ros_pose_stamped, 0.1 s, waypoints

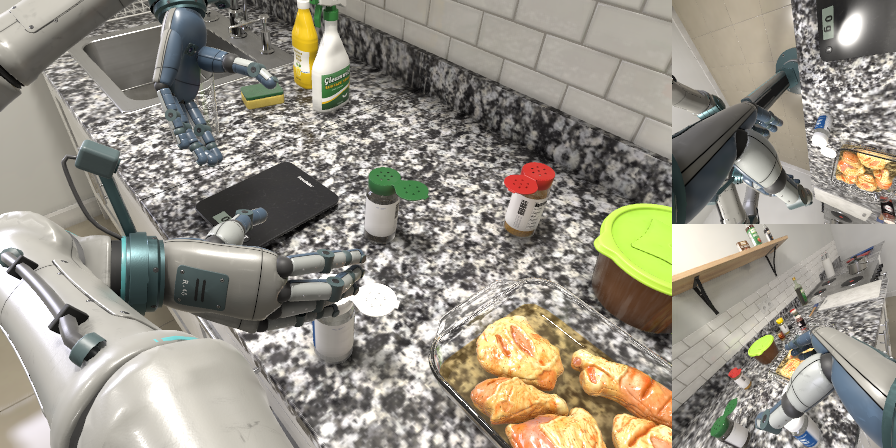R 440 0 261, 92 11 -37, 12 -99 -1, 93, tips 15 -10 122, 21 104 119, 4 105 123, -13 105 119, -28 102 98. L 524 181 285, 7 -92 -40, 64 -26 73, 93, tips 15 10 122, 21 -104 119, 4 -105 123, -13 -106 119, -28 -102 98. Camera 206 -231 579, 57 47 -67, 64 -77 0
right_pose: {position: {x: 0.4397, y: 0.0003, z: 0.2615}, orientation: {x: -0.826, y: -0.047, z: -0.561, w: 0.036}}
right_gripper: {position: 0.0931}
right_thumb: {thumb_x: 0.0152, thumb_y: -0.0102, thumb_z: 0.1217}
right_index: {index_x: 0.0214, index_y: 0.1039, index_z: 0.1189}
right_middle: {middle_x: 0.0039, middle_y: 0.1052, middle_z: 0.1228}
right_ring: {ring_x: -0.0125, ring_y: 0.1055, ring_z: 0.1194}
right_little: {little_x: -0.0283, little_y: 0.1016, little_z: 0.0984}
left_pose: {position: {x: 0.5242, y: 0.1809, z: 0.2855}, orientation: {x: 0.779, y: 0.302, z: -0.157, w: 0.527}}
left_gripper: {position: 0.0931}
left_thumb: {thumb_x: 0.0150, thumb_y: 0.0100, thumb_z: 0.1220}
left_index: {index_x: 0.0214, index_y: -0.1036, index_z: 0.1190}
left_middle: {middle_x: 0.0042, middle_y: -0.1047, middle_z: 0.1227}
left_ring: {ring_x: -0.0128, ring_y: -0.1059, ring_z: 0.1194}
left_little: {little_x: -0.0281, little_y: -0.1016, little_z: 0.0984}

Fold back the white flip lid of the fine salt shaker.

finished: true
